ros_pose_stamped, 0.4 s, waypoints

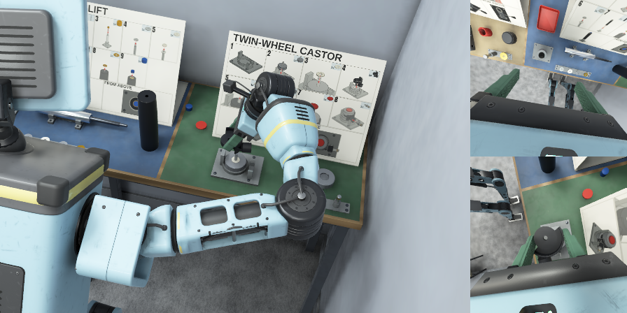R 484 -382 136, 0 41 -91, 100 1 0, 54. L 512 261 317, 0 0 -100, 0 -100 0, 110. Base. Camera -435 -490 1175, 64 6 -77, 19 -98 8
right_pose: {position: {x: 0.4837, y: -0.3817, z: 0.1363}, orientation: {x: -0.688, y: -0.695, z: -0.148, w: 0.150}}
right_gripper: {position: 0.0542}
left_pose: {position: {x: 0.5123, y: 0.2613, z: 0.3169}, orientation: {x: 1.000, y: 0.001, z: 0.000, w: 0.001}}
left_gripper: {position: 0.1100}
base: {forward: 0.0000, left: 0.0000, turn_left: 0.000}

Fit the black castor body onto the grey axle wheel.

right_pose: {position: {x: 0.5029, y: -0.4043, z: 0.0898}, orientation: {x: -0.753, y: -0.625, z: -0.158, w: 0.132}}
right_gripper: {position: 0.0482}
left_pose: {position: {x: 0.5124, y: 0.2612, z: 0.3168}, orientation: {x: 1.000, y: 0.000, z: 0.000, w: 0.001}}
